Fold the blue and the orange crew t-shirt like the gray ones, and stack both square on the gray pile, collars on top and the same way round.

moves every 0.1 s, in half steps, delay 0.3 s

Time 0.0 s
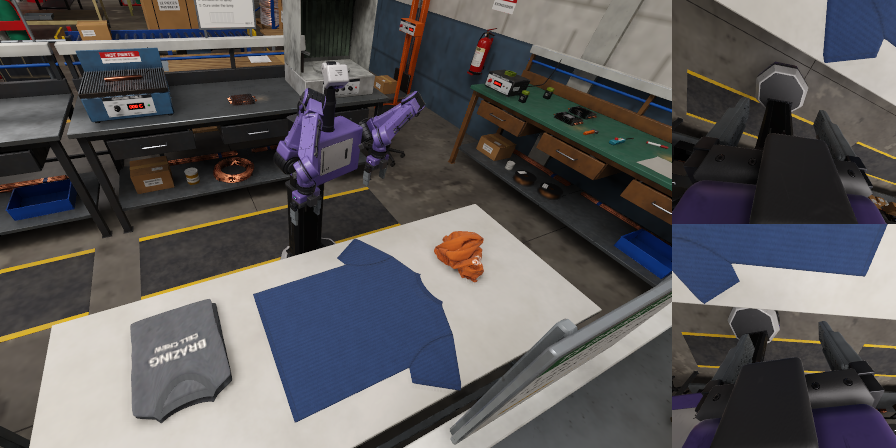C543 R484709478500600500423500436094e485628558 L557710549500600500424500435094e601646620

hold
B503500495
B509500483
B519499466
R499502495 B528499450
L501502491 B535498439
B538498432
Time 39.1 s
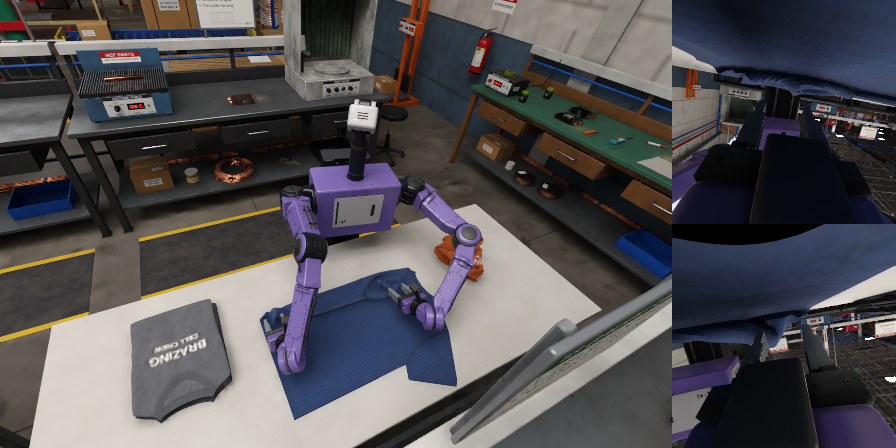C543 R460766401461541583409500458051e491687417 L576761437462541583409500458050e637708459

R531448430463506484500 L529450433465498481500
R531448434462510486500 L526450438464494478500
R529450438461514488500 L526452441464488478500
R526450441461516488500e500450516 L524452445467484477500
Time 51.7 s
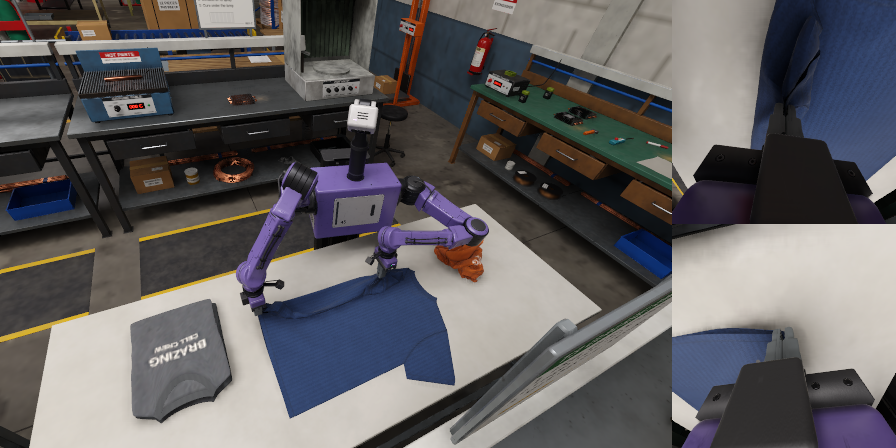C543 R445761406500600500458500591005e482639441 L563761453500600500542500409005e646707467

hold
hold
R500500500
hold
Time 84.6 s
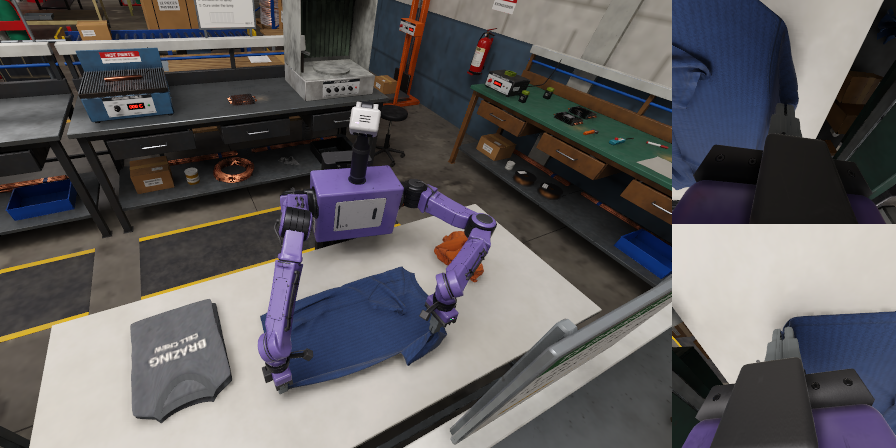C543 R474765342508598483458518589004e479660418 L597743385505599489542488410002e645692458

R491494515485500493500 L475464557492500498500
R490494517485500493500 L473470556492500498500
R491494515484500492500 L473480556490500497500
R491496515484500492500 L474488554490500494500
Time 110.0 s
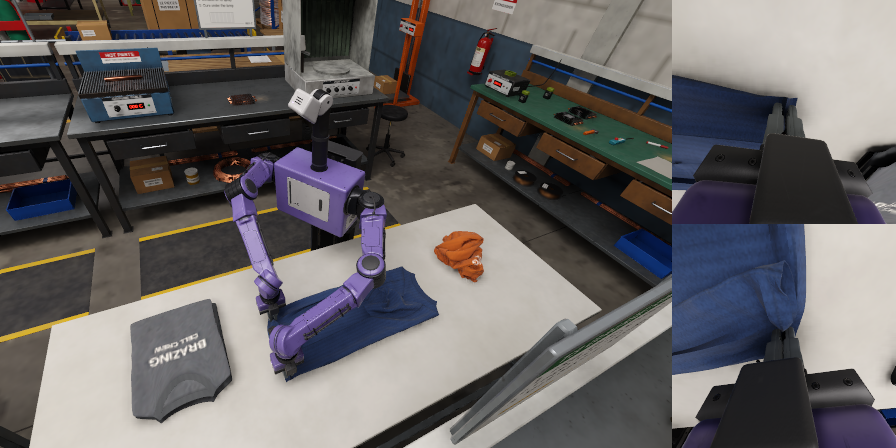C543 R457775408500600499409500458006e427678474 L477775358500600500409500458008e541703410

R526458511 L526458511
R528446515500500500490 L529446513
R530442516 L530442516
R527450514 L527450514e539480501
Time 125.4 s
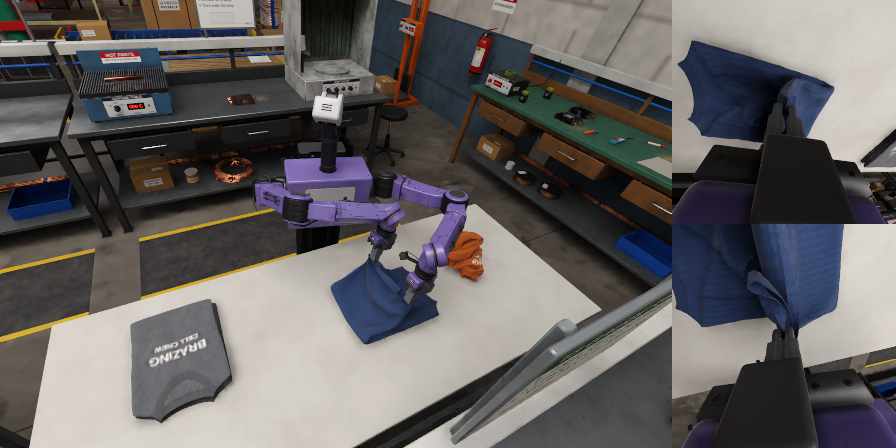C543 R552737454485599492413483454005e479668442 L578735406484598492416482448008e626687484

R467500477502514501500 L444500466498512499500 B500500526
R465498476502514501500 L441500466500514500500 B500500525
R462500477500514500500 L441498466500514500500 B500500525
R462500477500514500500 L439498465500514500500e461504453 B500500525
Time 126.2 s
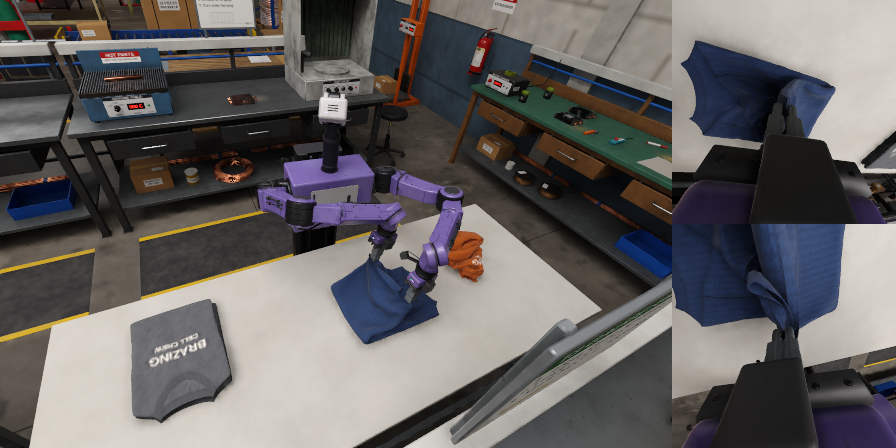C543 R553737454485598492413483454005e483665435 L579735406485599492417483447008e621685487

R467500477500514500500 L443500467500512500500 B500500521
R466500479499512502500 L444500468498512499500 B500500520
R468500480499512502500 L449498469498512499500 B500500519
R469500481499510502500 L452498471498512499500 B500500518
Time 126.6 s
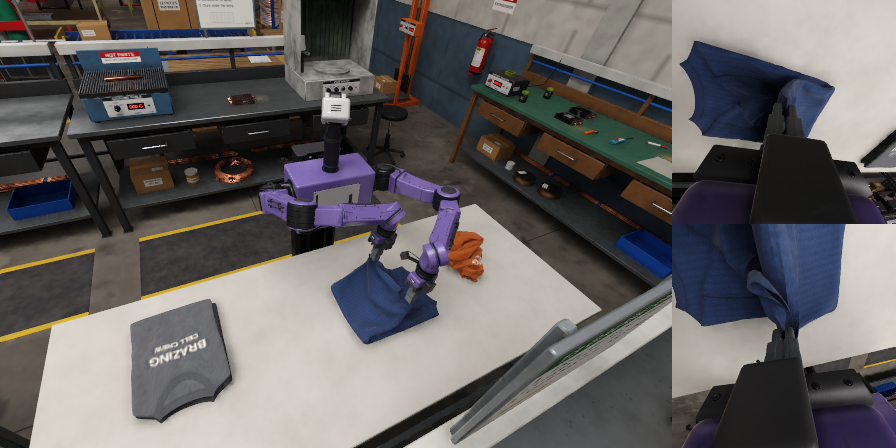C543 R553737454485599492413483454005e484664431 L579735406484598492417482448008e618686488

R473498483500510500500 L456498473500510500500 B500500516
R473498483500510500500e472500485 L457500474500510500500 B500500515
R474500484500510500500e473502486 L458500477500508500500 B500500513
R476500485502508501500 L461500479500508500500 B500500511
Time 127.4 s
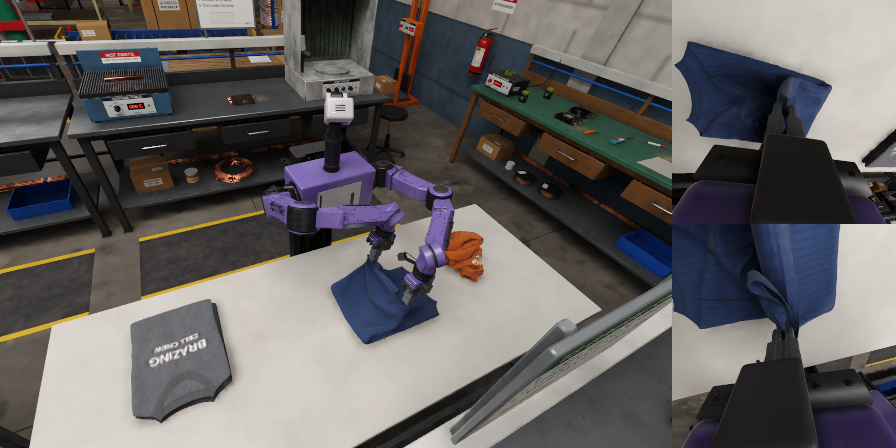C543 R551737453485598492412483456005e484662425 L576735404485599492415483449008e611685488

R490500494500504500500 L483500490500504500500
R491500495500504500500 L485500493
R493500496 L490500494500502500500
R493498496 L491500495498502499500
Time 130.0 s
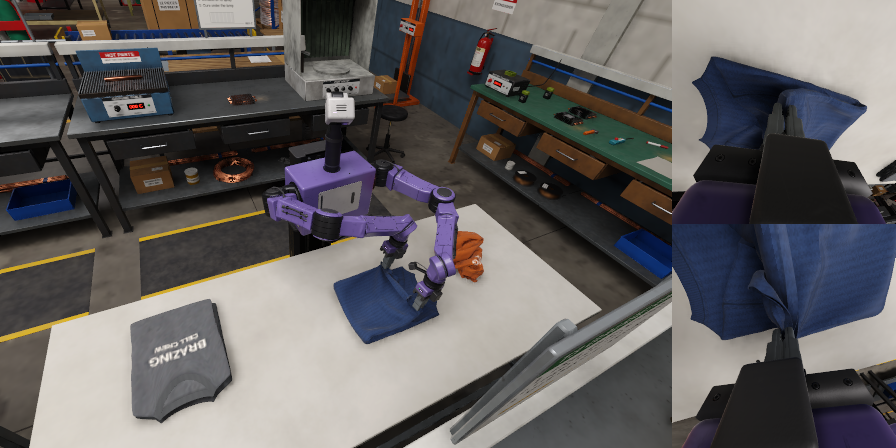C543 R570756461485599493411483458005e506677433 L593755412485599493417484447008e619695498

R561540527505500489500 L559544529505502489500
R561538527505500489500e530546528 L558542528505502489500
R554532523503500490500e526538527 L551536524503502490500
R542526519503500490500e521536520 L541528520504502493500
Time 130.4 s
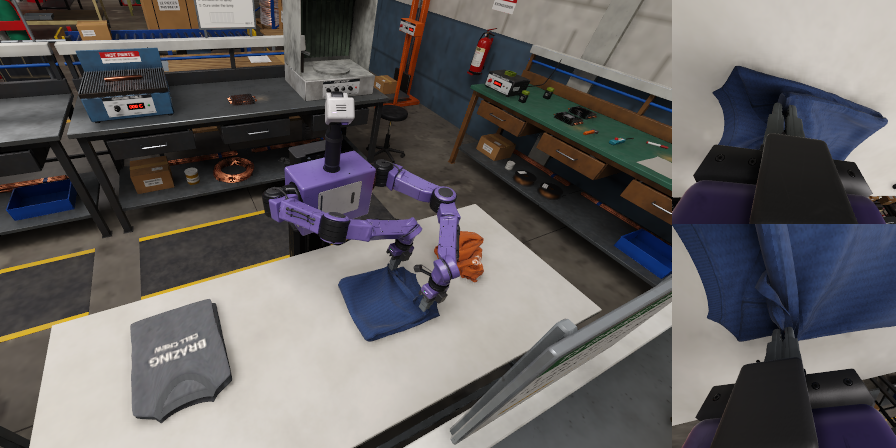C543 R578762464489599495410488458005e510681436 L601761415489599495416488447008e621696500

R528516512e512518514 L527518514
hold
L505504503
hold
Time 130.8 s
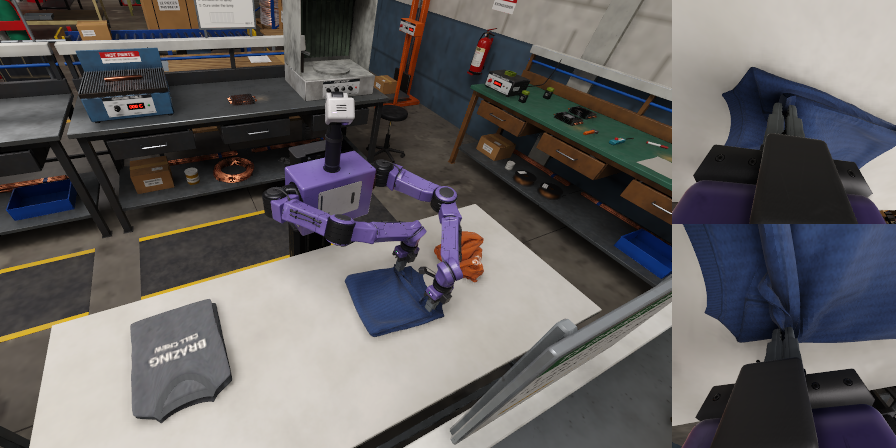C543 R586767468494600497410493458005e515687441 L609767419494600497415493448008e623697503

hold
hold
hold
hold
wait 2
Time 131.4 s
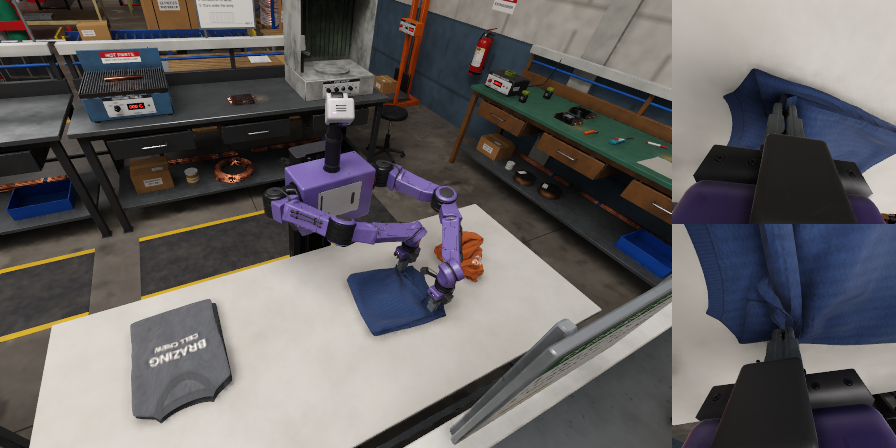C543 R588768469495600498409495458005e516689442 L611768420495600498414495449008e624697503

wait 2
R493490496 L491490495
R484480492 L483480490
R469462486499502502500 L470464484497502501500
R458450481 L459452480
R451440477500500504500e462454465 L453444476498504503500
R446438477500500504500e459456463 L450438474
R446436477499500506500e459456468 L448438473498504503500
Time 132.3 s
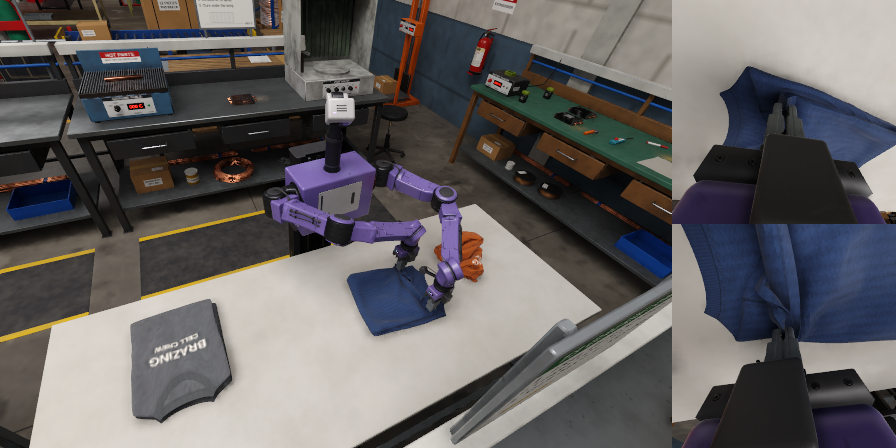C543 R586765467495600497409495458005e514686440 L608765419495600497414494449008e623696502

R447436475e457454471 L448438473498502503500
R449436476499500506500e456454476 L447438472497502505500
R448436478e455454477 L447438475498502503500
R448436478499502506500e454456479 L446436474498504503500
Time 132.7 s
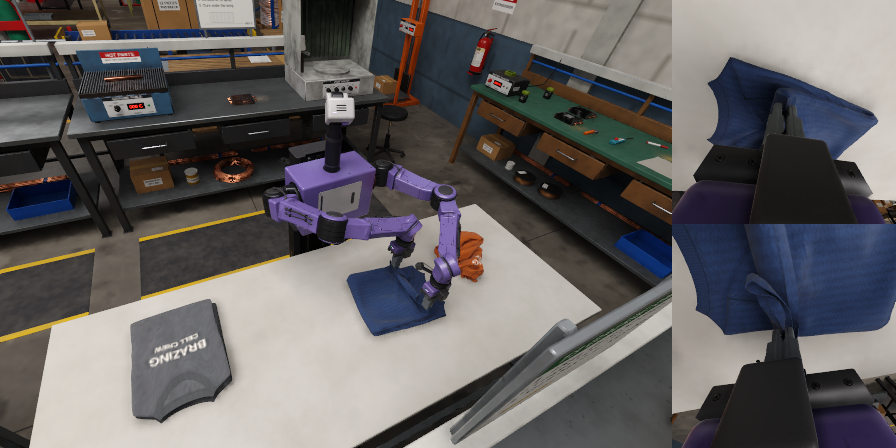C543 R578756464493600497409493458005e508679434 L600756415493600497413492451008e621693499

R446436477 L446436474498504503500
R445438476498504503500 L444436473
R445440476498504503500 L442438472498502503500
R445440476498504503500 L441440471499502502500
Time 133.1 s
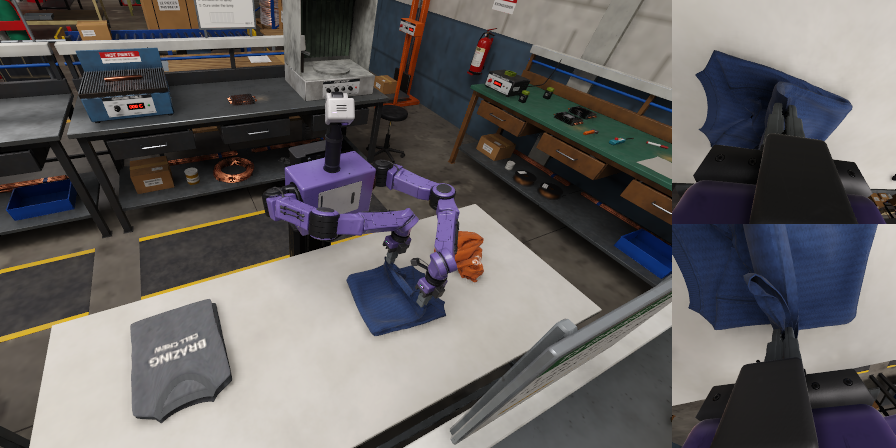C543 R570746460491600496409490459005e501672430 L592746411491600496413490452008e617689495

R445440476498504503500e445462487 L441438471498502503500
R448438478498504503500e446464488 L442438472
R452438478498504503500e450466493 L448434473498504503500
R461434483e458464500 L452434478
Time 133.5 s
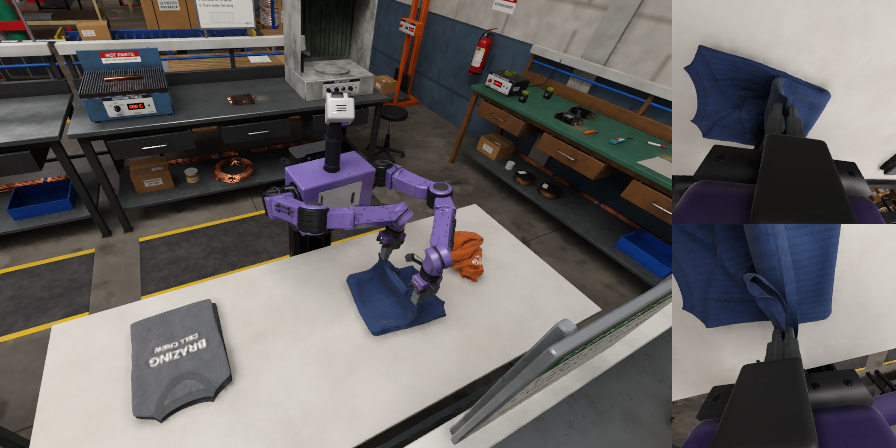C543 R561737456490599495409489461005e492665428 L584737406490599495412489453008e612684491

R469432486498504503500e464464506 L460430481
R477426491 L466426486
R485426493 L474426489
R494444499 L485444493
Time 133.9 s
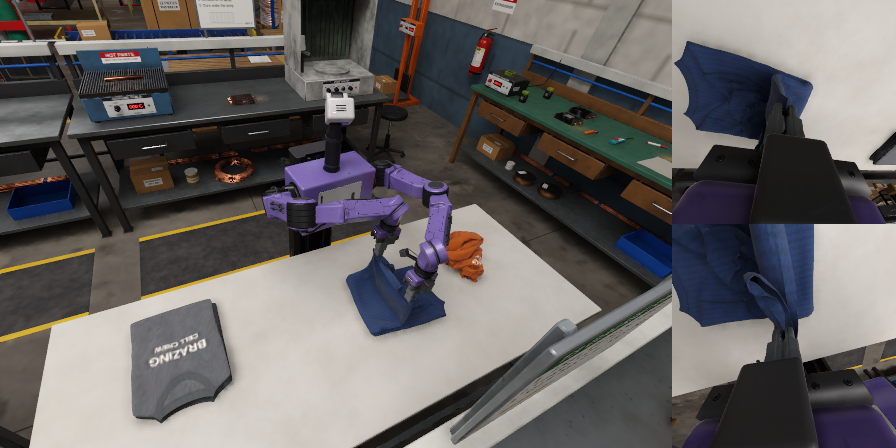C543 R554727453489599495408488462005e484659426 L576727402488599494412487455008e605680487

R503468502502500501500 L497468498
R513492506503500499500 L511492505
R525506508 L521506508499500497500
R534518514e531516503 L532518513
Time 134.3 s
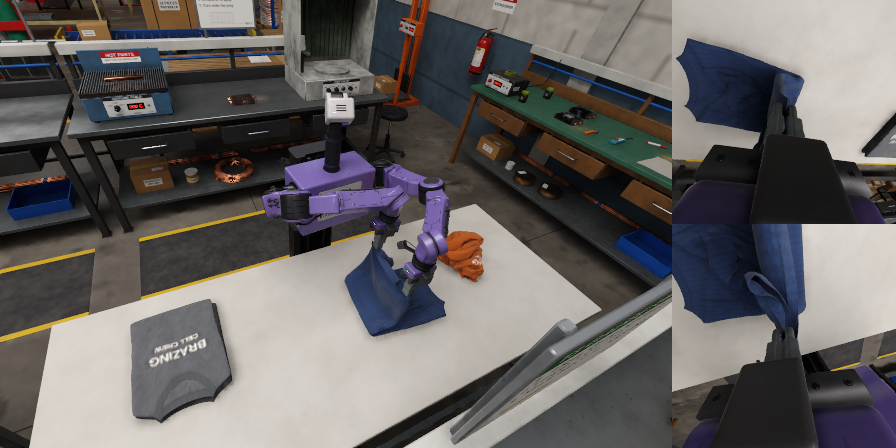C543 R552716452488599494408487463005e480653428 L572716401488599494412487455008e599674484

R542530519501500498500 L541530518
R552546522 L552544522501500498500
R562562526500500496500 L563562527501500498500
R573584530e575550515 L576584530e557546533
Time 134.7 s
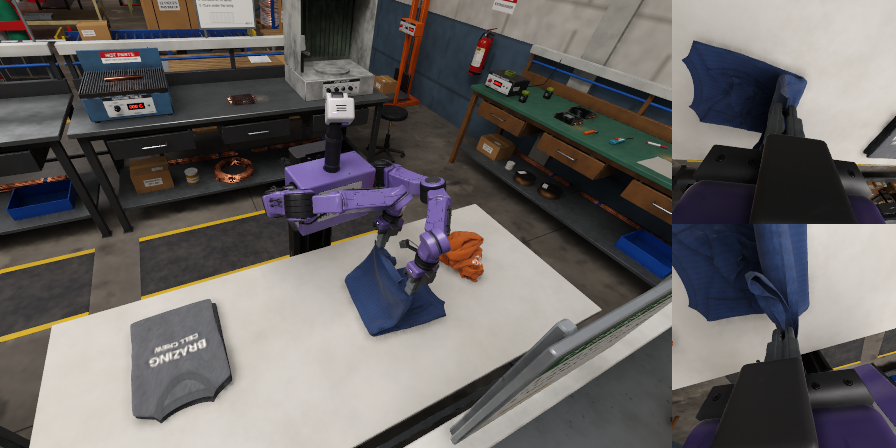C543 R556717453488599495408487463005e482653429 L575718402489599494412488455008e601674485

R581600533e582562519 L582600534501500498500
R575604531e579568520 L580602534
R565594528 L568592530501500498500
R541566520 L546564521
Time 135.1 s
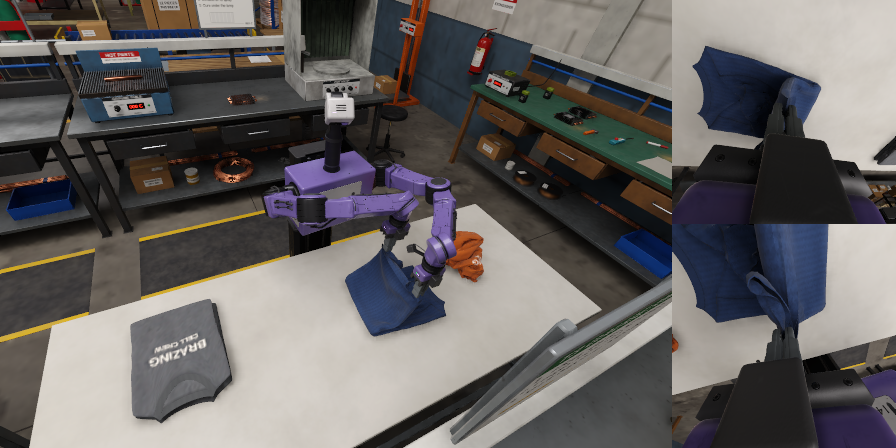C543 R565727457489599495408488463005e492658431 L584727406490599494411488455008e608678490

hold
hold
hold
R500502500501500498500 L500500500501500498500
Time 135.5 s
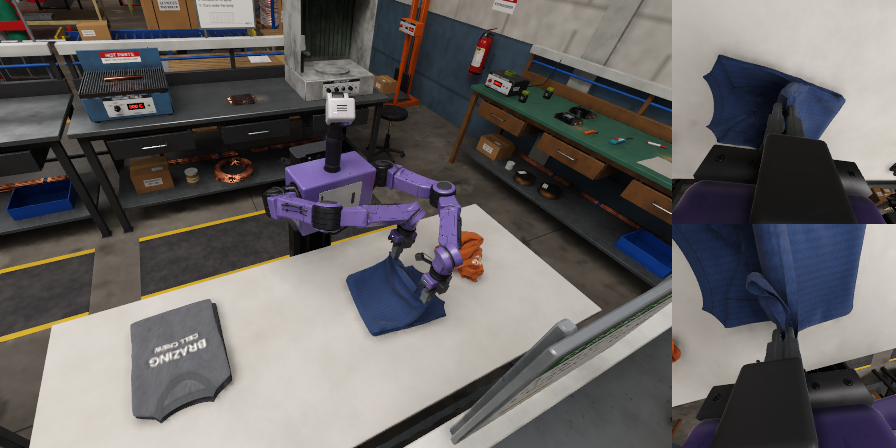C543 R575741461489599495408488463005e503668434 L595741410490599495411489455008e616685495

hold
R502500501
hold
hold
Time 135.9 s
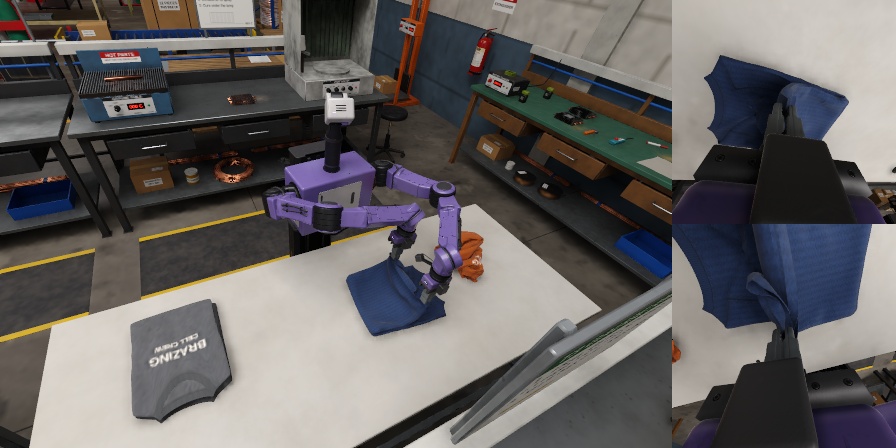C543 R575742461490599495408489463005e504669435 L595742410491599495411490455008e617686496

R489490495 L490490497
R477478491 L479478492499500502500
R463460484499502502500 L464460485
R450444479e453464481 L450444482498498503500
R445432476500500504500e449462480 L445432478
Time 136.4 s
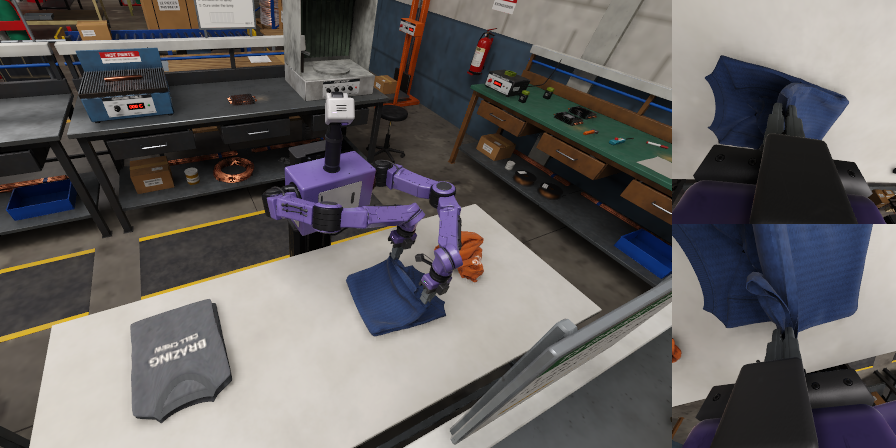C543 R575741461491599496408490463005e504669434 L595741410491600496411490455008e616686495

R443426475500500504500e445460483 L444426477498498503500
R446424477e446458488 L445424478
R450422479498500503500e448456494 L447424479500498504500
R452420483498500503500e451456500 L450422482
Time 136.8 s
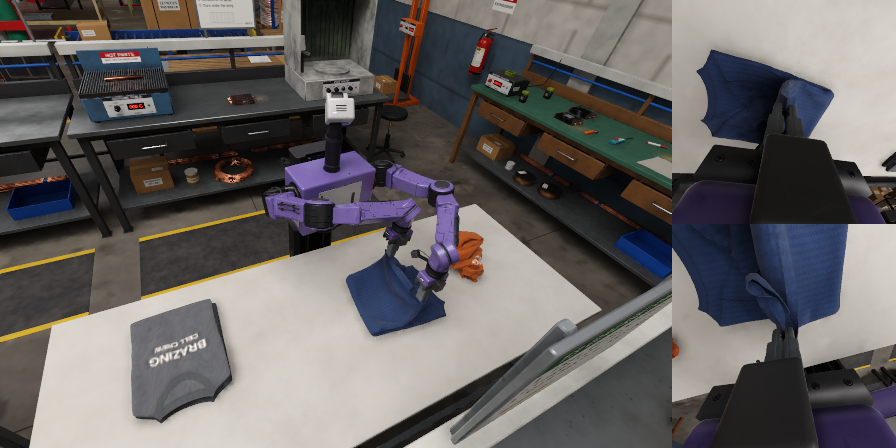C543 R568733458490599495408489464005e497664432 L588733407490599495412488454008e613683493

R456418485e453458504 L453420481
R459416487e455458508 L457418483
R463414487e459460510 L461418483
R471424490e465466511 L466428486e451448489
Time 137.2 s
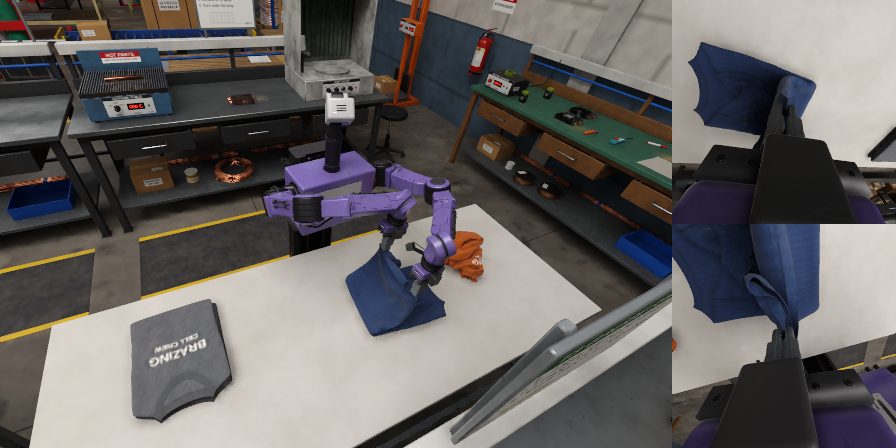C543 R560721455489599495408487463005e488657430 L580721404488599494412487454008e607677489

R478438494e475472510 L476442490e454442498
R488460497e486482508 L487460494497498501500e467452504
R494478499
hold
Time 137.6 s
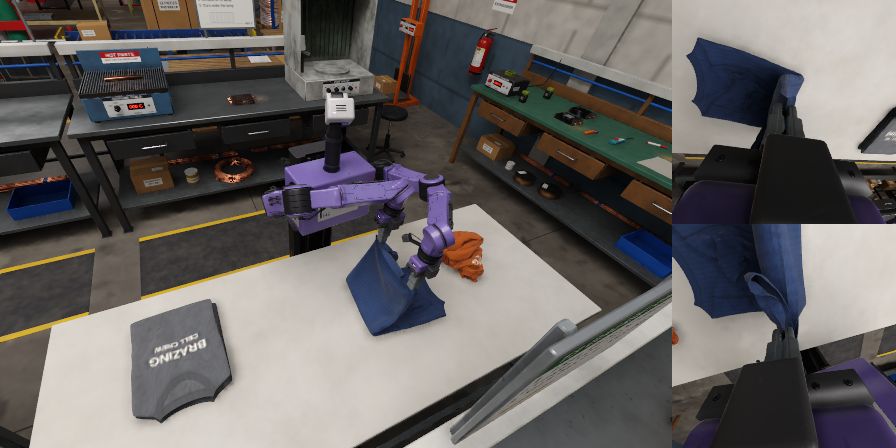C543 R554709453488599495408487464005e481651431 L574709402488599494412487454008e600671486

hold
hold
hold
hold
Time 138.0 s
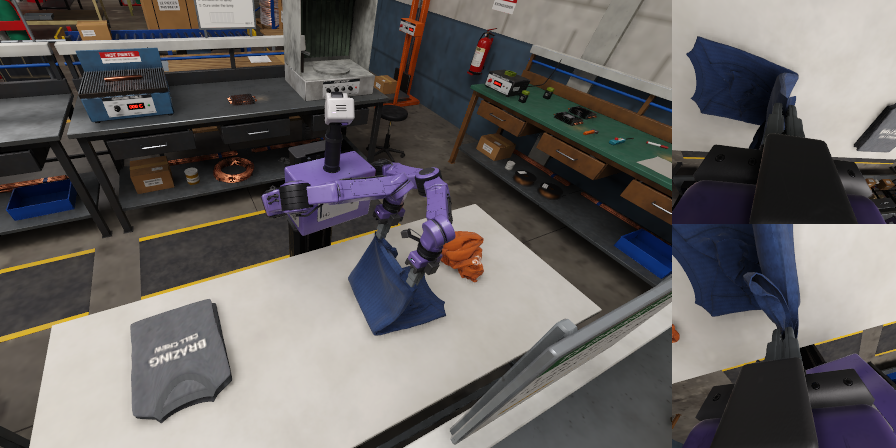C543 R553705452488599494408487464005e479649432 L573706401488599493413486453008e596665486

hold
hold
hold
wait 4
R502502501 L500502500
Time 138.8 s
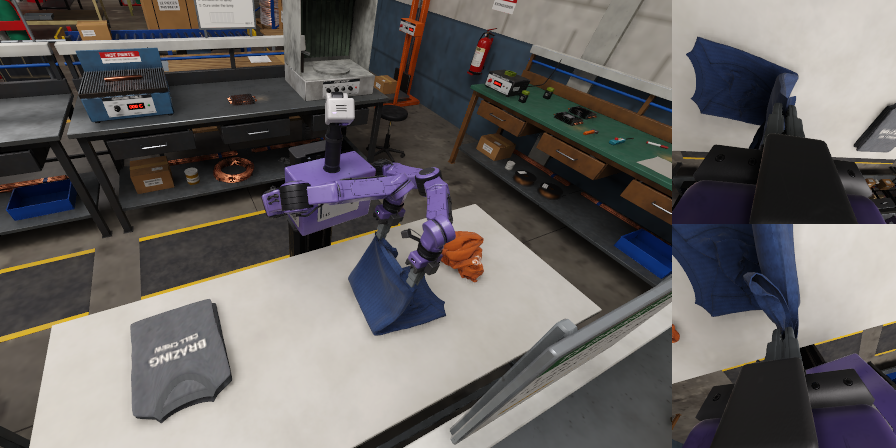C543 R553705452488599495408487464005e479649432 L573706401487599493413486453008e596665486

R507510504 L505510503503502499500
R515520507 L515520507
R528536512501500498500 L528536512e524506510
R537550516502500497500 L540550515501502498500
R544560520 L547558519501500498500
R546566521503500495500e544538494 L549562520
R546566521501500494500e544540494 L549564520501500498500
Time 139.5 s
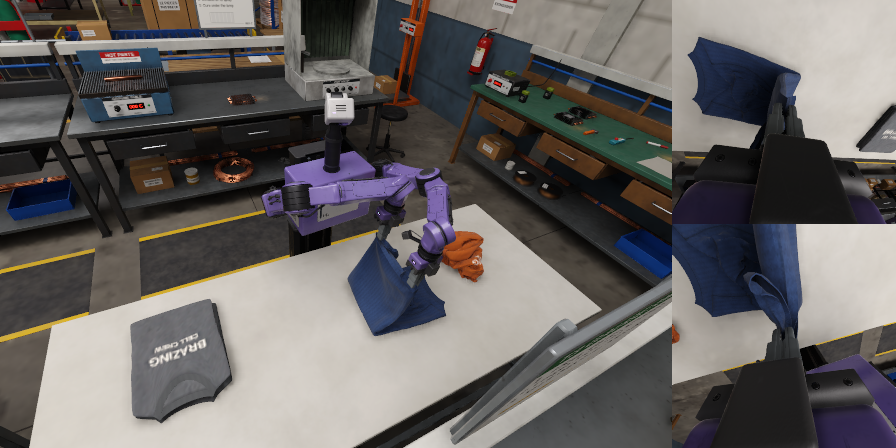C543 R555707453488599495408487464005e481650432 L574708402488599494412487454008e597666487

R546566521501500494500 L549566520
R544568520501500494500 L549566520502500497500
R544568520503500495500 L549566520
R544570520503500495500e539542501 L547566519
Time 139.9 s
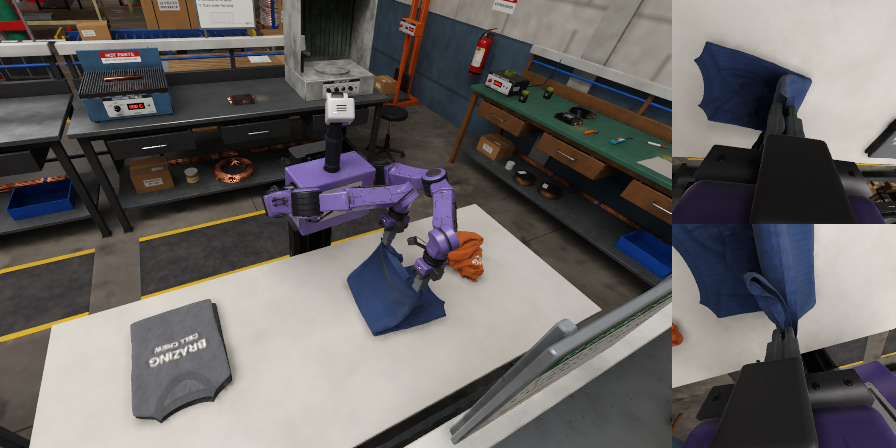C543 R562717456490599496408489463005e488655432 L582717405488599495412487454008e604668490

R542568519503498495500e539546501 L545566518501502498500
R542570519502500492500e537546501 L545568518501502498500
R541570518502500492500e536546503 L542568519502502497500
R541570518502500492500e535544505 L542568519502500497500
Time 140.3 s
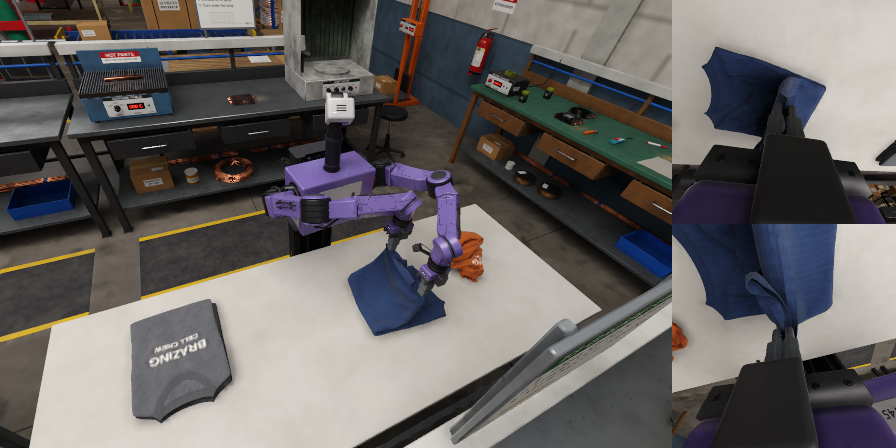C543 R569727459492600497407492463005e495660432 L589727408490599496412489454008e610673493

R539570517502500492500e534544506 L541568518
R539572517502500492500e533546508 L541570518502500497500
R539572517502500492500e531550507 L541572518
R539572517504500493500 L541572518502500497500
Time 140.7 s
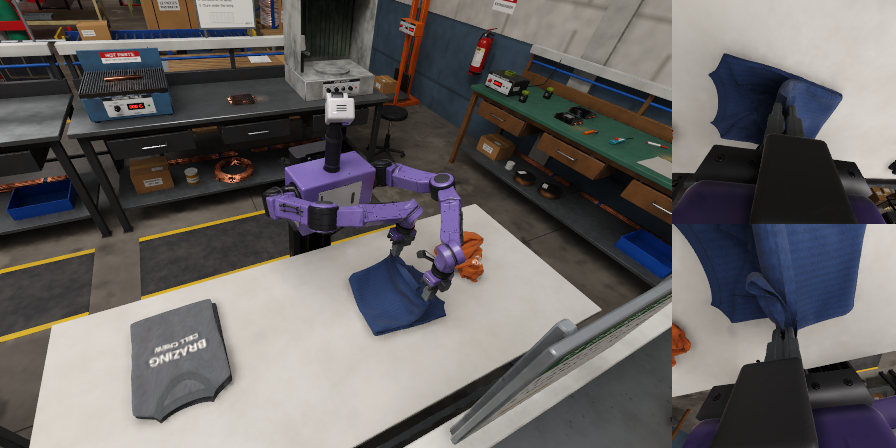C543 R575738461495600498407495463005e501667433 L596738411491600496412490454008e614677495

R537572516504500493500 L539570517
R537572516504500493500 L539570517500500496500
R535574516502500492500 L538572518
R536574515502500492500e524550515 L538572518500500496500
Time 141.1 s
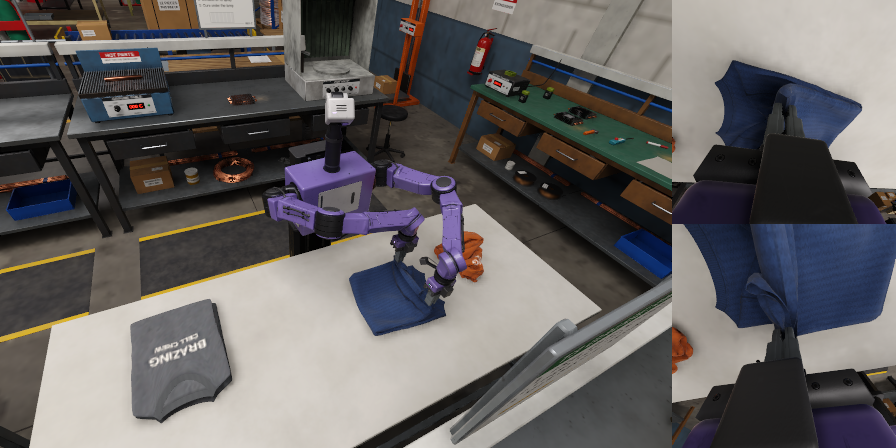C543 R581749464499600499407499463005e506675434 L602749413492600497411492454008e617682497

R533572515502500492500e522554514 L536572517
R529564513502500492500 L530562512
R523550509 L524552510501500498500
R515532507 L515532507
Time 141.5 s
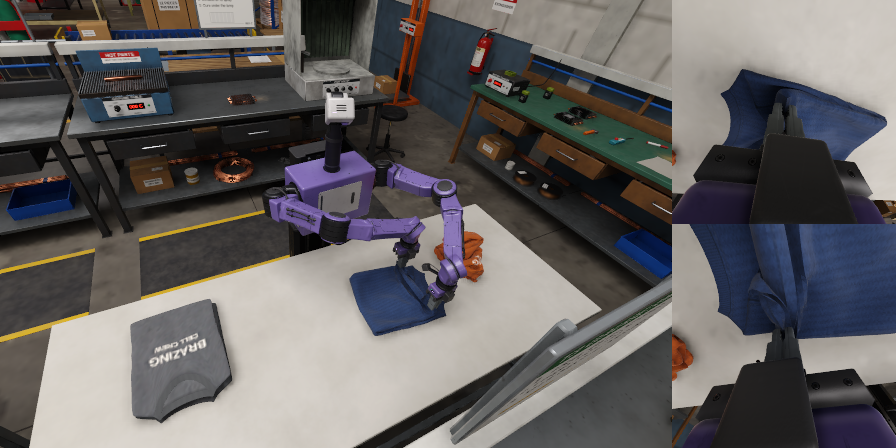C543 R587760466502600501407502463005e511682436 L608760416494600498411494454008e619686499

hold
R503506502501500498500
hold
R500502500
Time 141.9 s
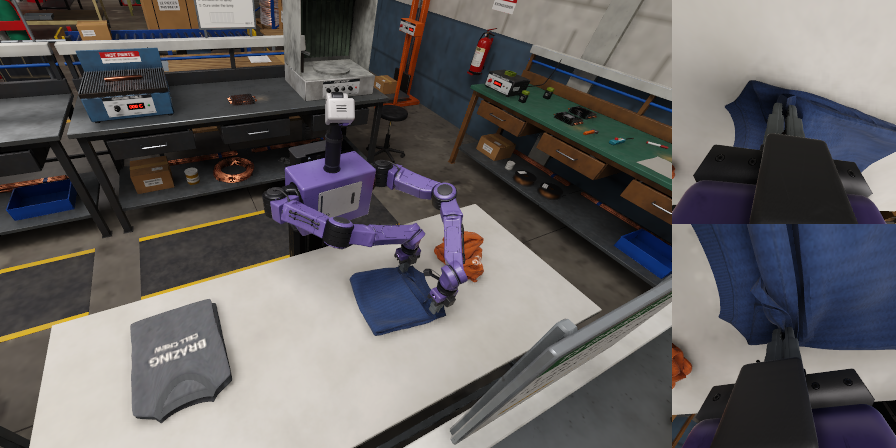C543 R591769468505600502407505463005e513688438 L612769418495600499411495454008e620691499

hold
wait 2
R503502502500500500510 L503500502500500500505
R508502502500500500515 L510502503500500500512
R513502506 L513502506
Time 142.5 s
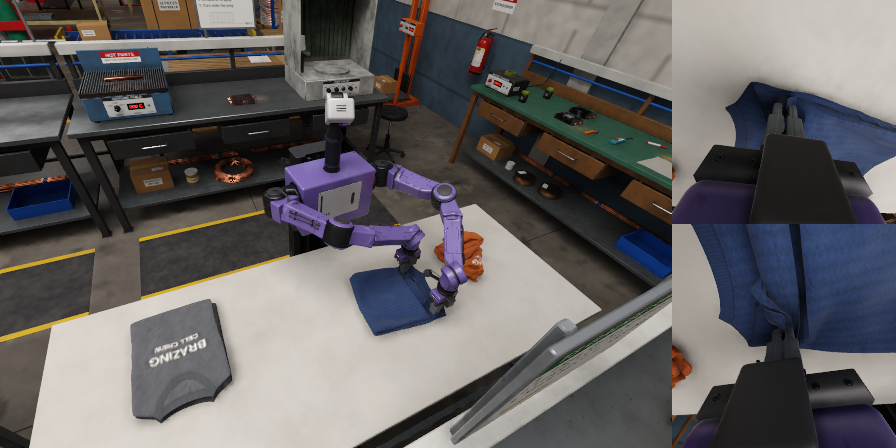C543 R591770468506600503408506463005e514689439 L613769418495600498411495454008e620691499

R515502507500500500506 L515502507500500500506
R515502507 L513502506
R512502507 L513502506
hold
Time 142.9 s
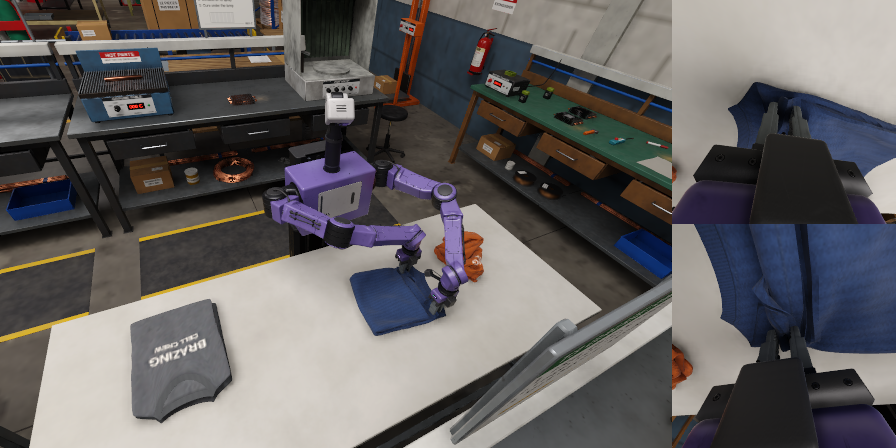C543 R592770469505600503407506463026e514689439 L614769418495600498411495454026e621691500

R505500503501500498500
R508500502502500492500 L507500504503500495500
R516500505506500487500 L513502506503498490500
R524500510512500477500 L524502510506498483500
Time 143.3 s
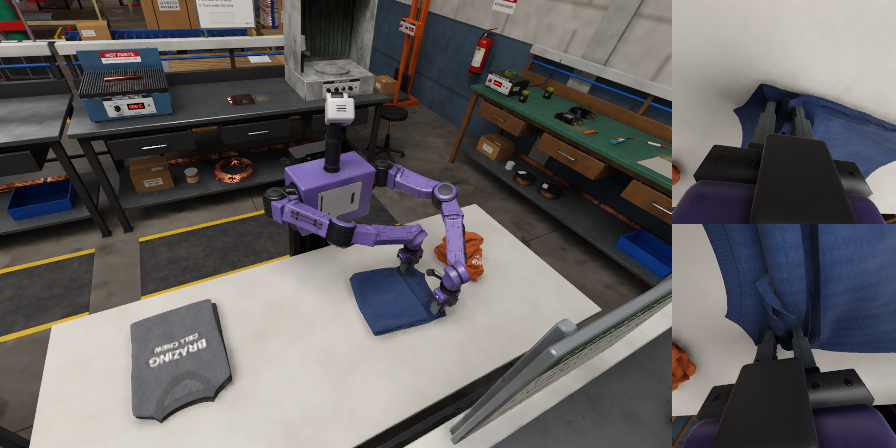C543 R594771470505600503407506463026e516690441 L616770419495600498411495454026e621691501

R534500514514500469500e478516470 L532504513509498477500
R540498515516502465500 L539502517512498472500
R543498517516502465500 L542502519512500472500
R549498520514502469500 L548498522511500474500
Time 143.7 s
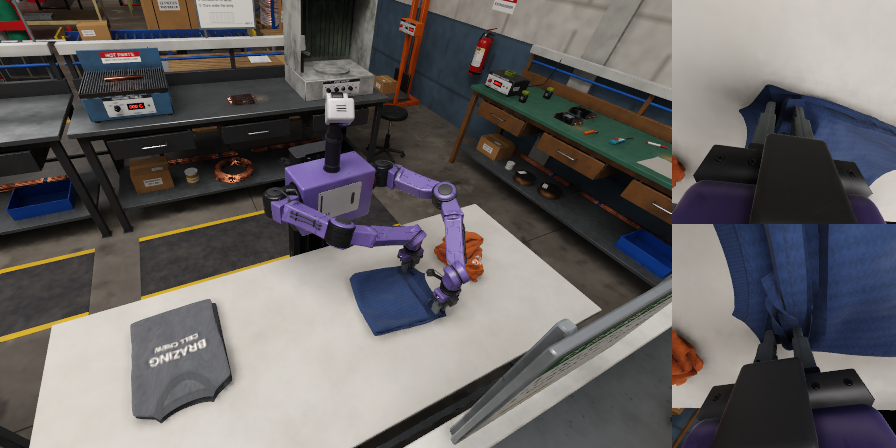C543 R597771471513599506408514463026e515691440 L618770420501600501411501454026e621690500

R550496521512500472500 L549496523510500476500
R545494518509500477500 L543494522510500480500
R532490513509500482505 L535492516507500485505
R519484507 L523484509
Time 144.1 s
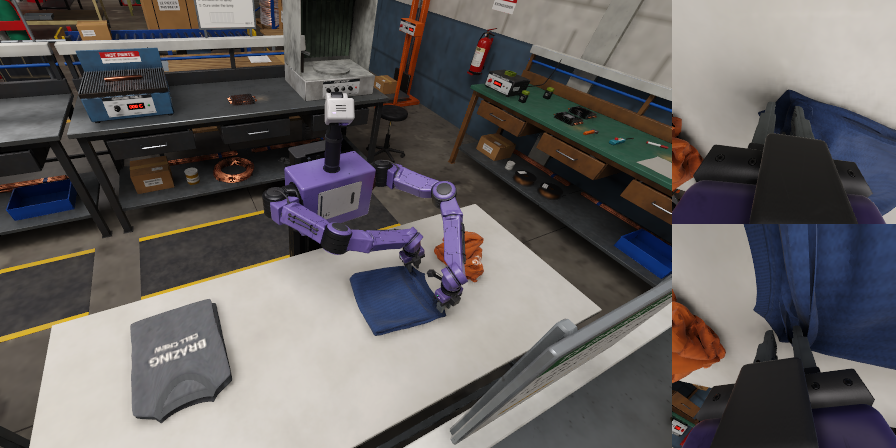C543 R603770473530594514412533466026e512693437 L624770423514599507413516454026e620688499

R508478502504500493504e495502492 L513478506501500498504
R502468501 L507466504498500503500
R500458500500500500503 L505458503498500508503
R500448500 L503446502498500508500
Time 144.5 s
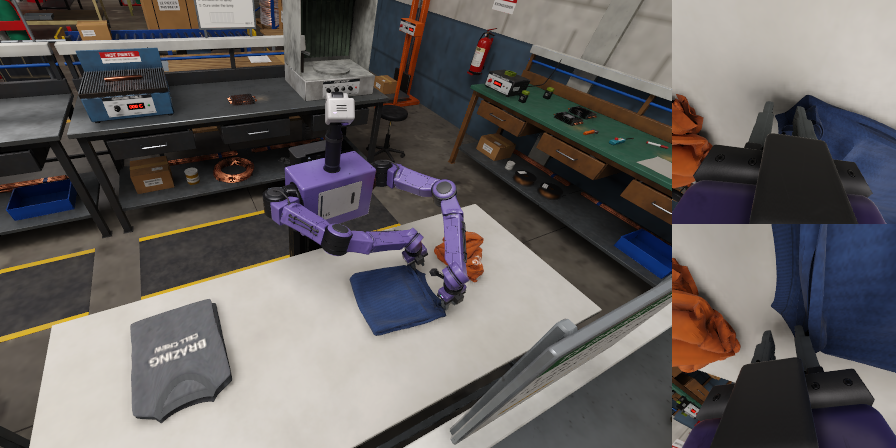C543 R608769475538591518415542467035e512695437 L630769426522597510414524455035e619686499

R500442500 L501442503498500508500e502464515
R500444500 L497446501498500508500e488444504
R499452502 L497454501e474430496
R499468502 L500466500e474440493
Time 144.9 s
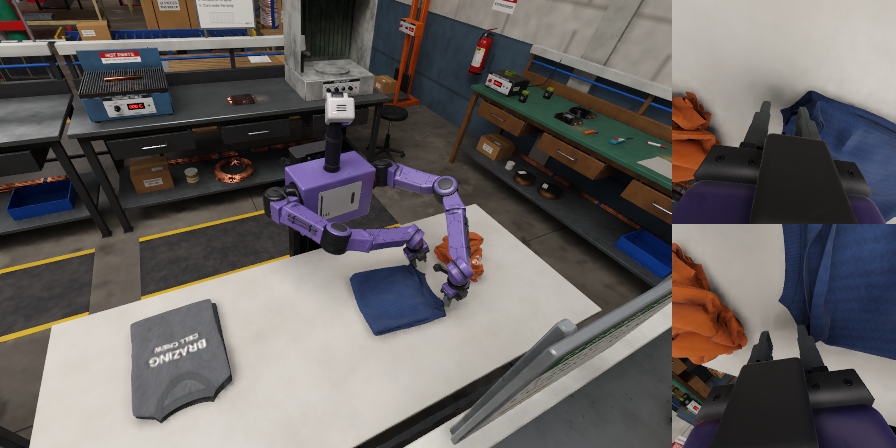C543 R609762475538591518416542467038e512693436 L631762426519598509413521454038e621683501

R498482499500500500503 L503480499499498502503e482460496
R500492500
hold
L502500501
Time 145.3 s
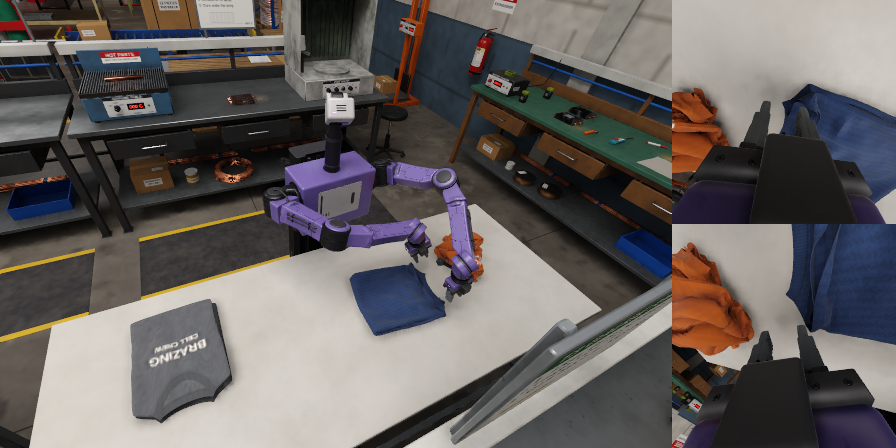C543 R609756475538591518416542467038e511689435 L630756426516598508413518454039e618675501

hold
hold
hold
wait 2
R498500499 L495496497498486499500
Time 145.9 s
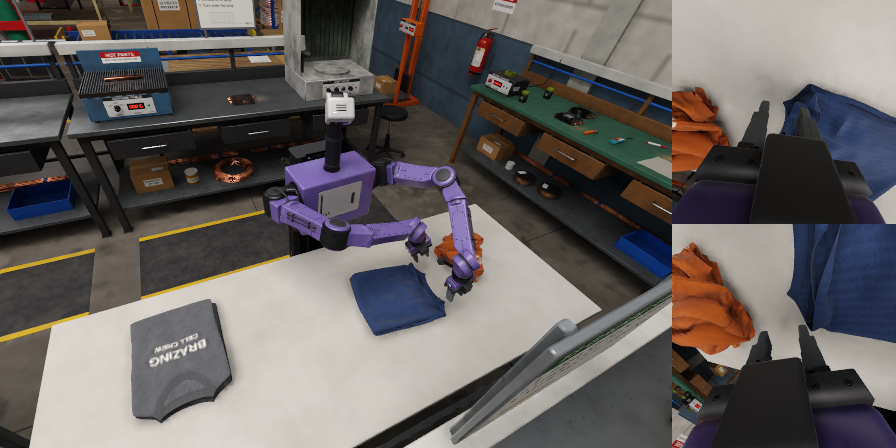C543 R609755475538591518416542467041e511688435 L631755426515599508413517453041e617672501

R497500498 L491494495496470500500
R495498497 L487492494495456501500
R495498497499500502500 L485492493493450503500
L485494493493448503500
R497500498 L487494494493448503500
R497500498499500502500 L487494494493446503500
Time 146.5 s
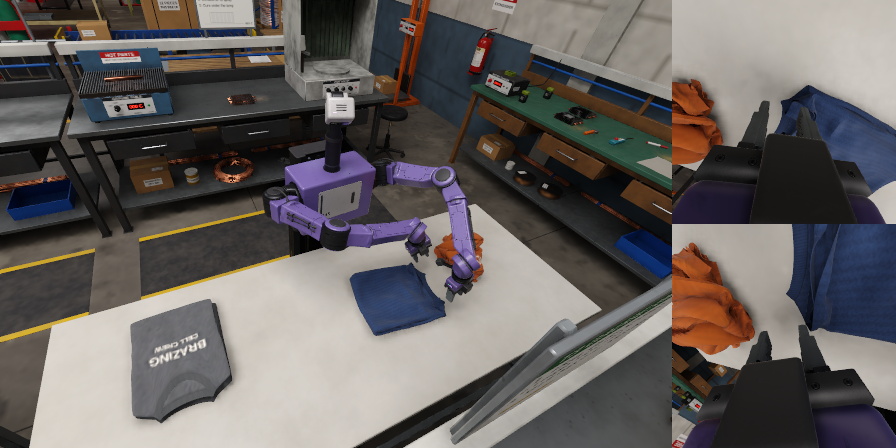C543 R608755475538591518416542467041e511688435 L630754426515599508419516444041e617672500

R495500497 L487494494493446503500
L487496494493446503500
R495500497499500502500 L487496494493448503500
L489496495493448503500
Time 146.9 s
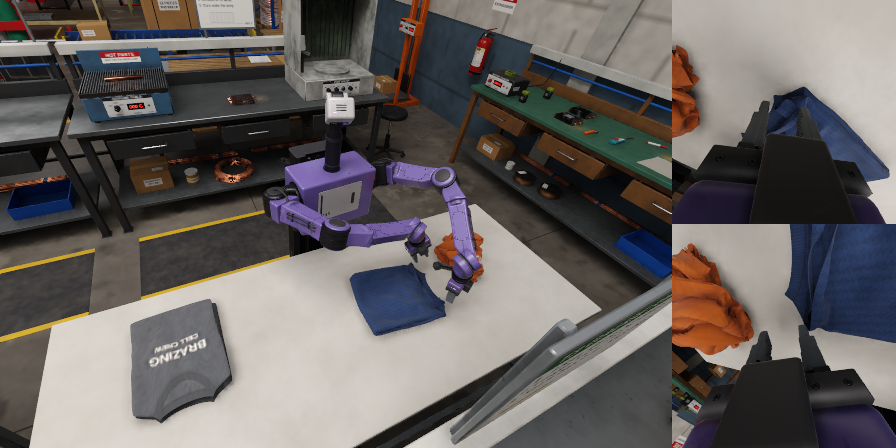C543 R608755475538591518415541467041e511688435 L628753425511599508438513423041e616672500

R496500500 L490496494493448503503
R496498500499500502500 L490498494493448503500
R496498500499500502503 L490498494493448503500
R497498498 L489498495495448501500
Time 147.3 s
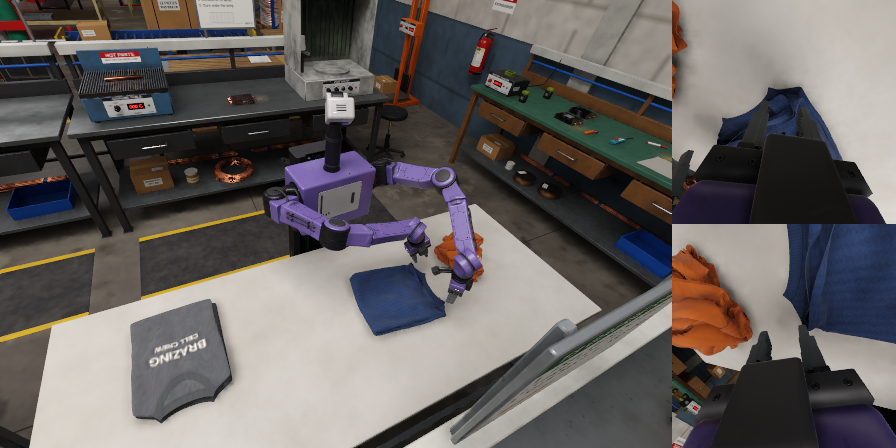C543 R607755474537591517415541467041e510687435 L626753424507599507462509408041e617673500

R497500498499498502500 L490498497495448501500
R497500498 L492498498495448501500
R497500498499500502500 L495498497493446503500
R497500498499500502500e498502499 L495498497493446503500
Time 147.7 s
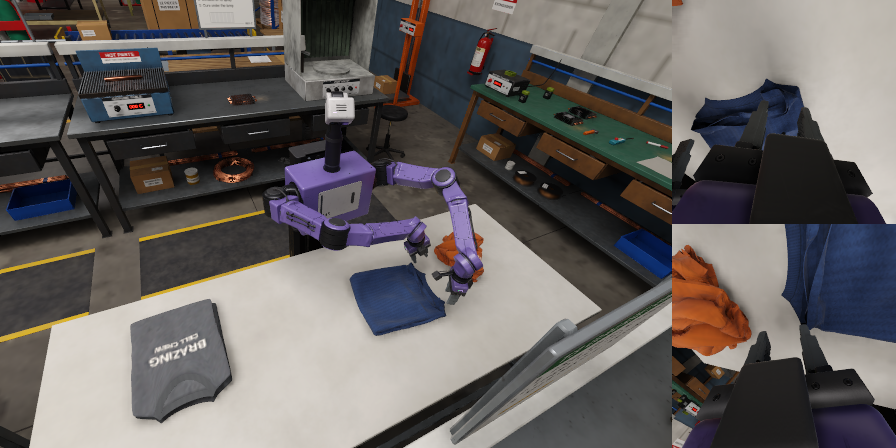C543 R607755474536592517415540467044e510687435 L624752423504600505489506401044e617673500

Re498502499 L495500497493446503500
R497500501499500502500 L497500498493448503500
R496500500499500502500 L497498498495448501500
L498500499495448501500
